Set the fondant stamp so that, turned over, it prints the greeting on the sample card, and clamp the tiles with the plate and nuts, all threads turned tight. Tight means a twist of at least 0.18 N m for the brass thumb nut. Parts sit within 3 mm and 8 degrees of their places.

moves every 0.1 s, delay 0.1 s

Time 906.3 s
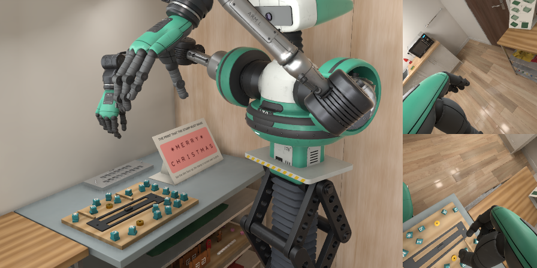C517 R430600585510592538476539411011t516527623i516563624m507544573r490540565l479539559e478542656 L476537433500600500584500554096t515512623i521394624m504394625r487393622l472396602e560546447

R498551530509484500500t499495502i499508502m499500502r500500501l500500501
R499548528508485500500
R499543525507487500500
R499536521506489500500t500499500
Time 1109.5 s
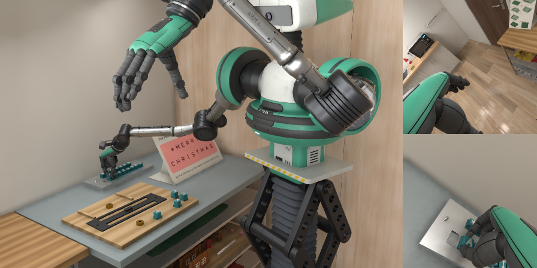C517 R394670674500600500421500562004t515533624i516560625m507544563r490542556l478541551e498612646 L476537433500600500584500554096t515512623i521394624m504394625r487393622l472396602e560546447

R500503499
hold
hold
hold
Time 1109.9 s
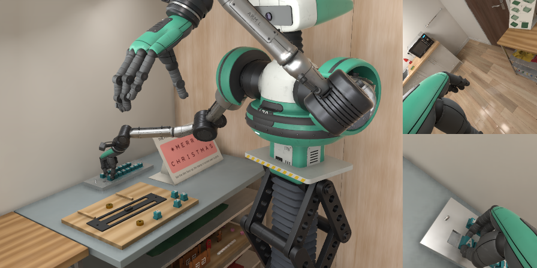C517 R394671674500600500421500562004t515533624i516560625m507544563r490542556l478541551e497612646 L476537434500600500584500554096t515512623i521394624m504394625r487393622l472396602e560546447

R500501500
Rt502512496i502488496r500501500
R500501500t501504499i501496499
Rt500499500i500501500r500499500
Rt500499500i500501500r500499500
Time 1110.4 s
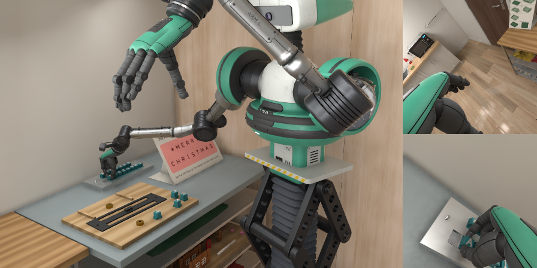C517 R394671674500600500421500562005t515532624i516561625m507544563r490543556l478541551e497612646 L476537433500600500584500554096t515512623i521394624m504394625r487393622l472396602e560546447

Rt500498500i500501500
Rt500498500i500502500
Rt500496500i500504500
Rm500500502r500500501l500499501
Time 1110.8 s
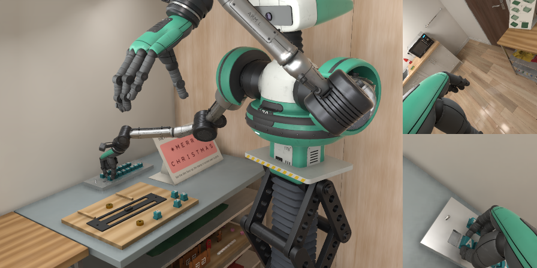C517 R394671674500600500421500562009t515530624i516564625m507544563r490542556l478541551e497612646 L476537433500600500584500554096t515512623i521394624m504394625r487393622l472396602e560546447

Rt500497500m500499506r500498503l500499504
Ri499501500m500500507r500499506l500499503
Ri499501500m500499504r500499504l501499506
Rm500500502r500500503
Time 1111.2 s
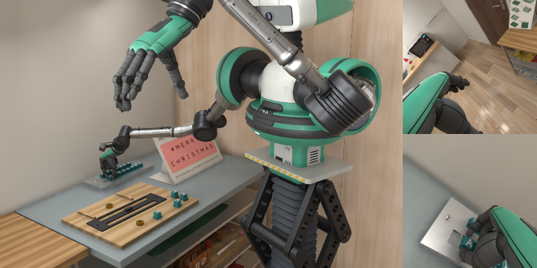C517 R394671674500600500421500562014t515526624i515567625m507544569r490540561l478540555e497612646 L476537433500600500584500554096t515512623i521394624m504394625r487393622l472396602e560546447

Rm500500502r500500502l501499504
Rr500500502
Rm500500502r500500502l500500501
Rm500500502r500500502
R500493500m500500502
R500480500m499500502
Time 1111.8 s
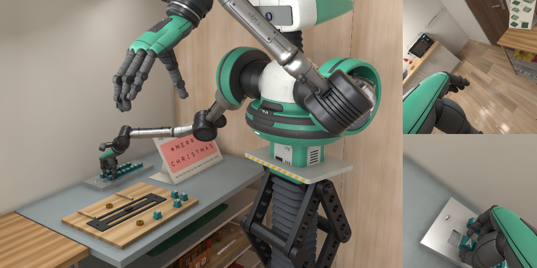C517 R394671674500600500421500562014t515526624i515568625m507543572r491540565l479539560e497612646 L476537433500600500584500554096t515512623i521394624m504394625r487393622l472396602e560546447

R505472497500493500500m499500502
R514472492500482500500
R523480488500473500500
R528487485499469500500
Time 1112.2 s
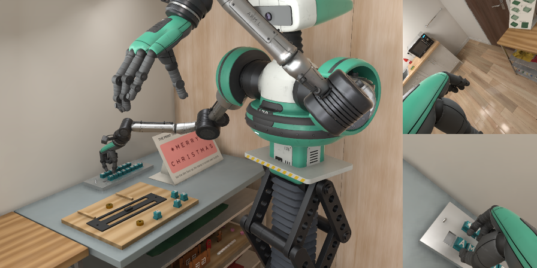C517 R396663672500600500415500553014t515526624i515568625m506543574r491540565l479539560e502612650 L476537433500600500584500554096t515512623i521394624m504394625r487393622l472396602e560546447

R531493482499468500500
R533496481499468500500
R533498481499468500500
R533499481499468500500
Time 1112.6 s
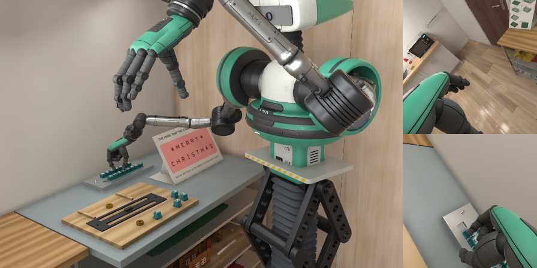C517 R408659665500600501401499513014t515526624i515568625m506543574r491540565l479539560e516610657 L476537434500600500584500554096t515512623i521394624m504394625r487393622l472396602e560546447

R532500481499468500500
R532500481499468499500
R532499481499468499500
R533500481499468500500
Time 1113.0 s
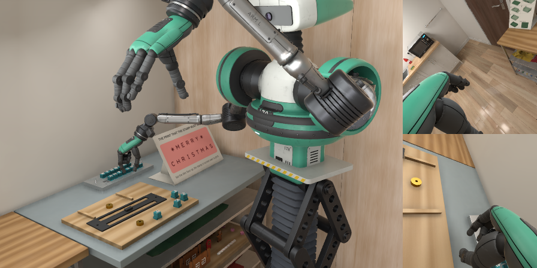C517 R420658657500600501405500470014t515526624i515568625m506543574r491540565l479539560e526607661 L476537433500600500584500554096t515512623i521394624m504394625r487393622l472396602e560546447

R533500481499468500500
R533500481499468500500
R533499480499468499500
R533500480499468499500
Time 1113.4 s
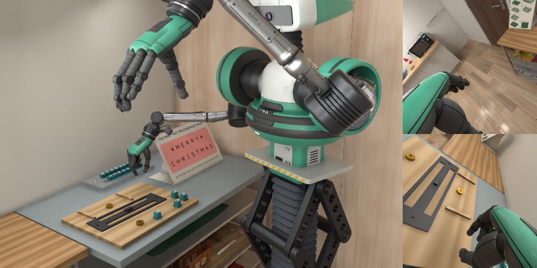C517 R433658649499600501427500432014t515526624i515568625m506543574r491540565l479539560e532605663 L476537433500600500584500554096t515512623i521394624m504394625r487393622l472396602e560546447

R532500481499468499500
R532500481499468499500
R532500481500468499500
R533499480500468500500e500491507
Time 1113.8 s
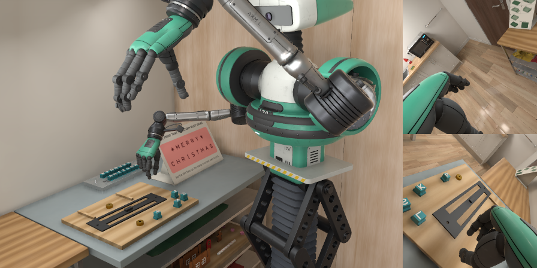C517 R445658641500600500463500407014t515526624i515568625m506543574r491540565l479539560e534603665 L476537433500600500584500554096t515512623i521394624m504394625r487393622l472396602e560546447

R533499480499468500500e499490507
R533500480499468499500
R532501481499468499500
R532502481500468499500
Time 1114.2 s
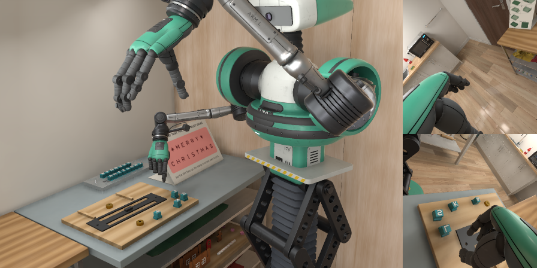C517 R458657632499600500506500400014t515526624i515568625m506543574r491540565l479539560e535599667 L476537433500600500584500554096t515512623i521394624m504394625r487393622l472396602e560546447

R531503481500469499500
R530505482500470499500
R526509485499473500500
R519512489499477500500
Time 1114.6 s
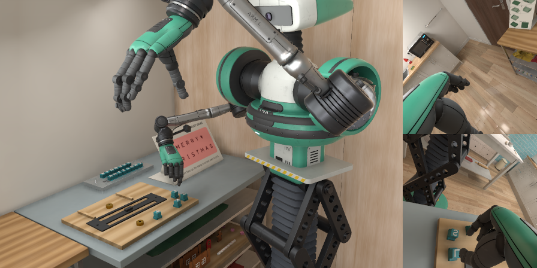C517 R470659624500600500547500412014t515526624i515568625m506543574r491540565l479539560e533596669 L476537433500600500584500554096t515512623i521394624m504394625r487393622l472396602e560546447

R511511494500484499500
R504506497
hold
R500500500
